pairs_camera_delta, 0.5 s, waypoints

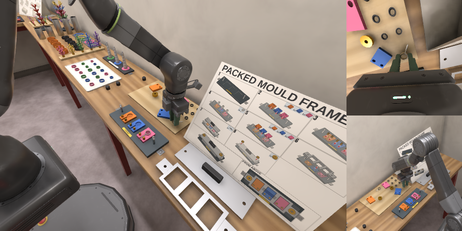R 4 19 624, -2 72 70, 50 61 -61, 21. Camera 482, 2 -72 -69

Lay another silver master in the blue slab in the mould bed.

position x=-40 y=-17 z=-20 rotation rx=-0.9 ry=+29.7 rz=+28.5 grip=-21
